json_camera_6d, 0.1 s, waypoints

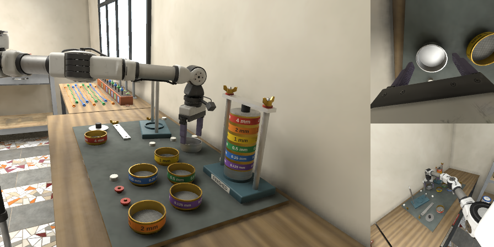R 23 47 968, -5 95 31, -56 23 -80, 96. Base. Camera 1264, 5 -95 -30
{"arm": {"position": [0.023, 0.047, 0.968], "rotation": [0.830, 0.209, -0.518, -0.556, 0.233, -0.798], "gripper": 0.096}, "base": [0.000, 0.000, 0.000]}

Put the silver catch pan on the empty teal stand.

{"arm": {"position": [0.022, 0.063, 0.975], "rotation": [0.835, 0.207, -0.511, -0.549, 0.236, -0.802], "gripper": 0.096}, "base": [0.000, 0.000, 0.000]}
